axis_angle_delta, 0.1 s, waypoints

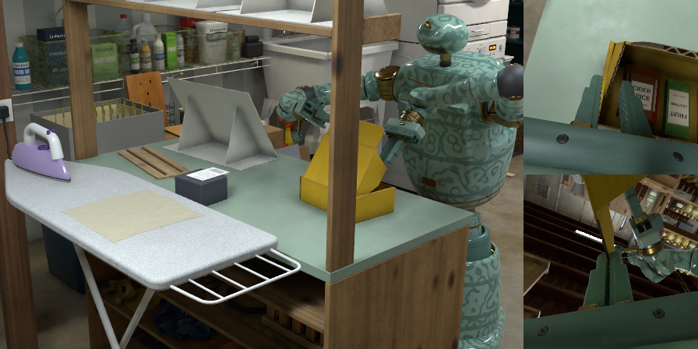R 530 -78 1060, 2 100 0, -83 1 -56, 2. L 523 138 988, 73 3 -69, 2 -100 -2, 20. Base. Camera 2064 1554 1614, -58 -75 -31, -79 61 0

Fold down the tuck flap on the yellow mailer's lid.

right position: -0.1 0.0 -0.2; rotation: -0.84 0.39 0.37 1.0; gripper: 0.0
left position: -0.8 1.1 0.5; rotation: 0.77 0.63 -0.09 5.9
base: 0.0 0.0 -0.1
